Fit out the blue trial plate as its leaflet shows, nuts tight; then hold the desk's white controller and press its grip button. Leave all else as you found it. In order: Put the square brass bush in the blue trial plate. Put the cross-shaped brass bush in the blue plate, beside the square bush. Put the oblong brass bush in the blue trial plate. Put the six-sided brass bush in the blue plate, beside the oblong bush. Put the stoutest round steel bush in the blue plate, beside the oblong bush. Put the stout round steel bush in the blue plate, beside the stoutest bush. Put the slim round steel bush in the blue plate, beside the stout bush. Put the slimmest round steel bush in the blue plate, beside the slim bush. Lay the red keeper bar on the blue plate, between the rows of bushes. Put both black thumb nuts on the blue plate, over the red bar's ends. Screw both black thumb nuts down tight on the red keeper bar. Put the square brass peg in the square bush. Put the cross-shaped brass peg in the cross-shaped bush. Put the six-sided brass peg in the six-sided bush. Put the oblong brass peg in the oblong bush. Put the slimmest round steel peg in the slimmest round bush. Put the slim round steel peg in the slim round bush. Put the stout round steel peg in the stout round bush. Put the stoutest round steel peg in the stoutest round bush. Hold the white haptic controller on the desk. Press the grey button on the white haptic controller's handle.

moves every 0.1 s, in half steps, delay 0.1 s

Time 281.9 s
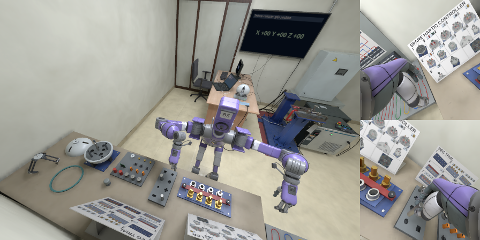C539 R501708380500600500469500405007t516536624i524558625m506558625r490542556e466681462 L640688320500600500530500595050t515486624i524420625m506421625r490460566e695679387

R504500498
R520500491
R542500483
R570500472499500502500
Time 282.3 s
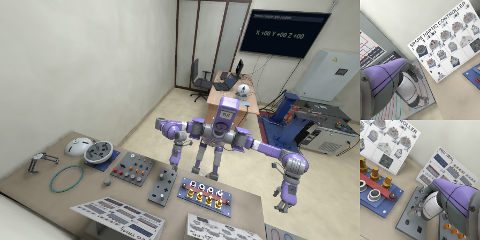C539 R507708377500600500469500405007t516536624i524558625m506558625r490542556e466680458 L640688320500600500530500595050t515486624i524420625m506421625r490460566e695679387

R589500465497500500500
R600500461e531460406
R604500459
R608498457497500500500t500518493r500501500
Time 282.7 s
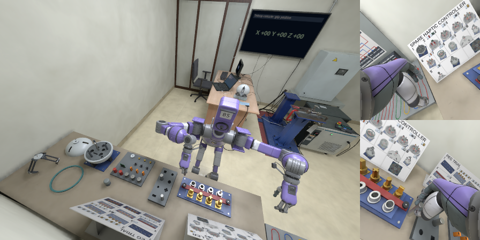C539 R527708369500600499469499405007t516536624i524558625m506558625r490542556e472673439 L640688320500600500530500595050t515486624i524420625m506421625r490460566e695679387

R605500457
R604500459497500500500e565470406
R607500459e575470409
R608500457497498500500e583472416
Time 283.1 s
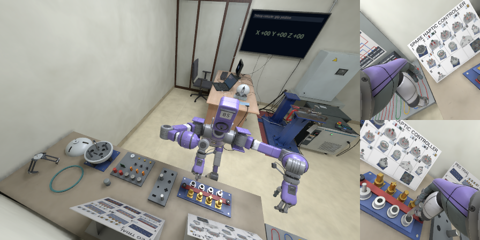C539 R546708361499600498469498405007t516536624i524558625m506558625r490543556e486667419 L640688320500600500530500595050t515486624i524420625m506421625r490460566e695679387

R604504459e584482424
R588516466497500500500e572496438
R569532474e559506450
R538540485
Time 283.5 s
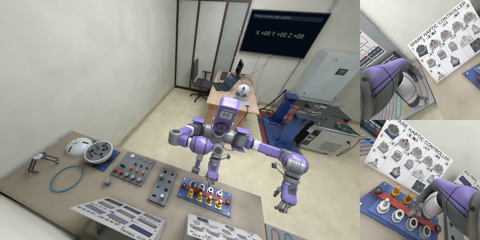C539 R564711354499600497469497405007t516536624i524558625m506558625r490543556e501665405 L640688320500600500530500595050t515486624i524420625m506421625r490460566e695679387

R515538494
R500526500
R499510502498500499500
R500500500
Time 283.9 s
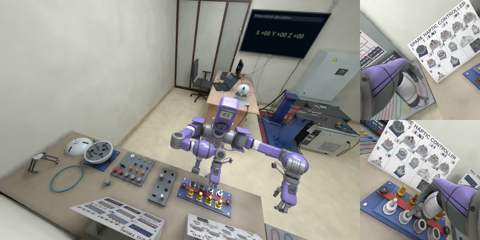C539 R566717353499600496469496405007t516536624i524558625m506558625r490543556e502668403 L640688320500600500530500595050t515486624i524420625m506421625r490460566e695679387

hold
hold
R500506500
R500512500497500500500
R500516500
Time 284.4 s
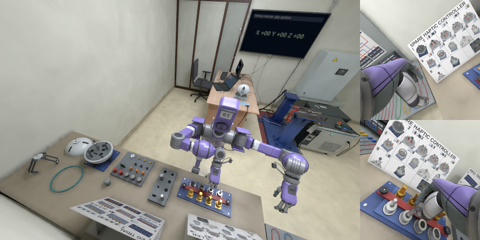C539 R566718353499600496469496405007t516536624i524558625m506558625r490543556e502668403 L640688320500600500530500595050t515486624i524420625m506421625r490460566e695679387

R499514502
R499514502
R500512500
hold
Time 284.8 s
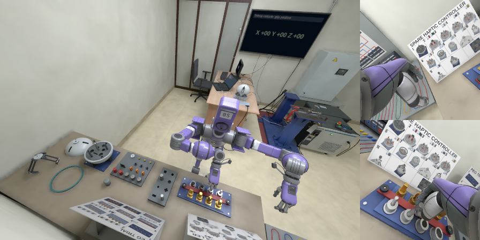C539 R566721353499600495469495405007t516536624i524558625m506558625r490543556e502670403 L640688320500600500530500595050t515486624i524420625m506421625r490460566e695679387

hold
Rt500517493i497488495
hold
hold
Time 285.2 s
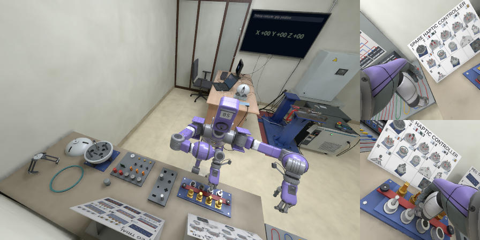C539 R566721353499600495469495405007t515536624i524557625m506558625r490543556e502670403 L640688320500600500530500595050t515486624i524420625m506421625r490460566e695679387

R500514500
R500530500
R500538500
R500532500t500514496i499492497m500493497e501512496
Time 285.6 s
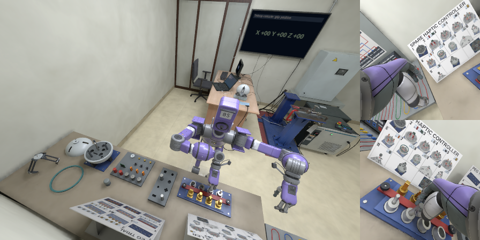C539 R566725353499600495469495405007t515536623i523557625m506558625r490543556e502673402 L640688320500600500530500595050t515486624i524420625m506421625r490460566e695679387

R500522500t500505499i500497499m500498499e501502498
R500508500500502500500t500499500i500501500m500501500e501502498
Rt500499500i499502500m500501500e500498500
Rt500498500i499502500m500502500
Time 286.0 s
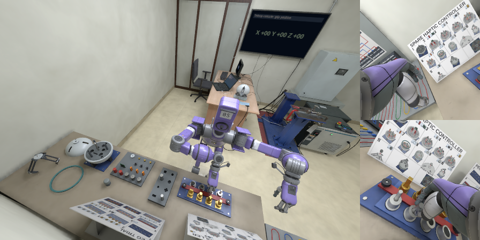C539 R566729353499600495468495405011t515534624i524559625m506559625r490543556e502674401 L640688320500600500530500595050t515486624i524420625m506421625r490460566e695679387

Rt500498500i499502500m500502500
Rt500495500i500506500m500506500r500499501
Rt500493500i500508500m500507500r500499505
R502490501t500495500i501506500r500499505
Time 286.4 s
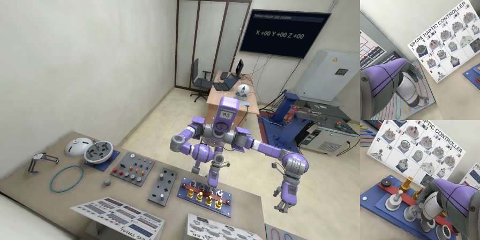C539 R566729353499600495468495405018t515530624i523563625m506563625r490543557e502673401 L640688320500600500530500595050t515486624i524420625m506421625r490460566e695679387

R502470501r500499505
R497448500t500497500i500503500m500503500r500499505
R488438498t500495500i500505500m500505500r500499504
R467444493r500499503
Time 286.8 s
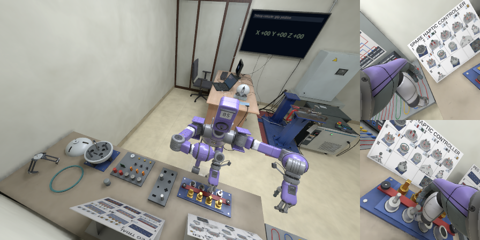C539 R566722353499600495468495405028t515526624i524568625m506568625r490541563e501669403 L640688320500600500530500595050t515486624i524420625m506421625r490460566e695679387

R436468486
R410490483503500500500e438508547
R394502480r500500501e434514554
R389504478503498500500e433522559
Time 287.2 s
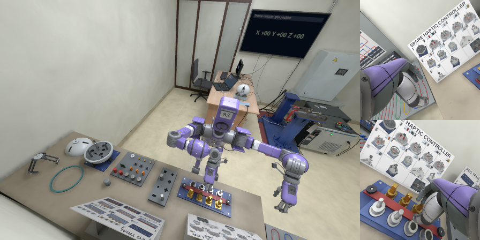C539 R552716351499600496468496405035t515522624i524572625m506572625r490540565e490670412 L640688320500600500530500595050t515486624i524420625m506421625r490460566e695679387

R387508476e440528557
R384506477e448524556
R386508478e455522554
R387508479503500500500e463522547
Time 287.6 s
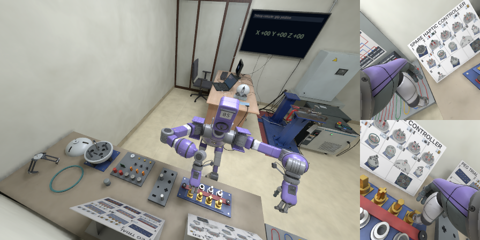C539 R529717346500600497469497405035t515522624i524572625m506572625r490540566e479675424 L640688320500600500530500595050t515486624i524420625m506421625r490460566e695679387

R387508479e470520543
R386506478e475516539
R384506477500500500500
R391506477
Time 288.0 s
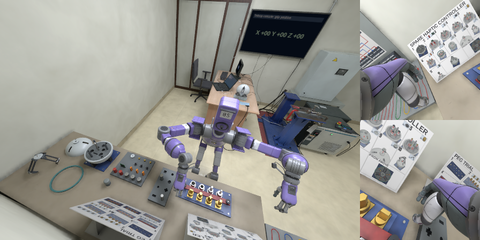C539 R505719342500600499469499405035t515522624i524572625m506572625r490540566e474679432 L640688320500600500530500595050t515486624i524420625m506421625r490460566e695680386

R396506478502500501500
R410506483502500501500
R432504488
R457502493500500500500
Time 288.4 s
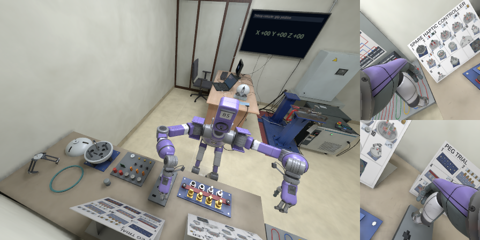C539 R485720338500600500470500405035t515522624i524572625m506572625r490540566e472682434 L640688320500600500530500595050t515486624i524420625m506421625r490460566e695679386

hold
hold
hold
R500500500
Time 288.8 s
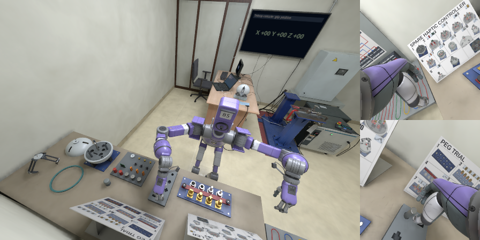C539 R481720337500600500470500405035t515522624i524572625m506572625r490540566e472682434 L640688320500600500530500595050t515486624i524420625m506421625r490460566e695679386

R500502500t500501500i500498500m500498500
R500512500t501504500r500500499e499498502
R500526500t500501500m500499500r500500499e499502502
R500534500t501504500i500498500m500498500
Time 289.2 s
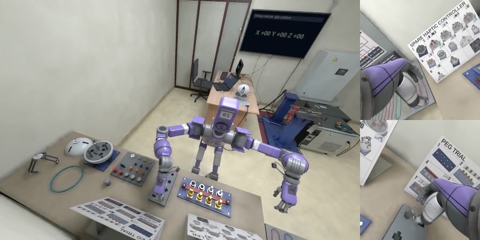C539 R481722337500600500470500405031t515524624i524570625m506570625r490540566e472682434 L640688320500600500530500595050t515486624i524420625m506421625r490460566e695679387

R502540501t500501500i500498500r500500501
R500534500t500503500i500495500m500495500r500500501
R500528500t500503500i500495500m500495500
R500516500i500495500m500495500
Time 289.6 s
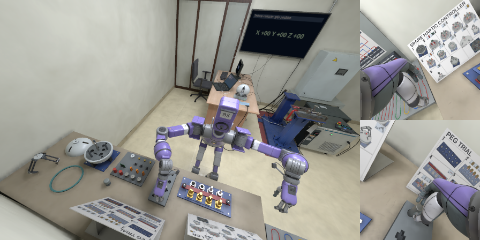C539 R481729337500600500470500405025t515527624i524566625m506566625r490540566e472685434 L640688320500600500530500595050t515486624i524420625m506421625r490460566e695679387

Rt500503500i500495500m500495500
R500500500t500503500i500495500m500495500
Rt500503500i500495500m500495500
Rt500503500i500495500m500495500
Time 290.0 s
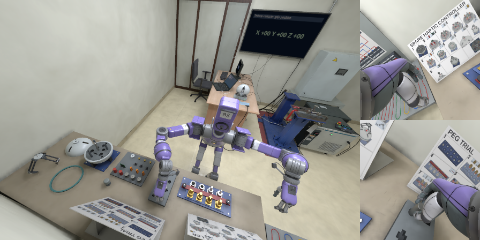C539 R481730337500600500470500405016t515530624i524561626m506561625r490540566e472685434 L640688320500600500530500595050t515486624i524420625m506421625r490460566e695679387

Rt500499500i500499500m500499500
Rt500507498i499497498m500497498r500500499
Rt501516495i498494497m500494496r500500497
R500498500t502522493i498491497m500491496
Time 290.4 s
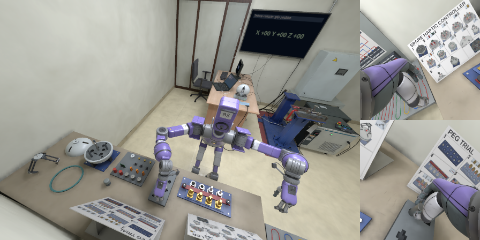C539 R481730337500600500470500405013t515531624i523559625m506559625r490540564e472685434 L640688320500600500530500595050t515486624i524420625m506421625r490460566e695679387

R500486500t502520493i498491497r500500497
R500472500i498490497m499491496r500500497
R501462498i498489496m499490495
R503458500r500500497
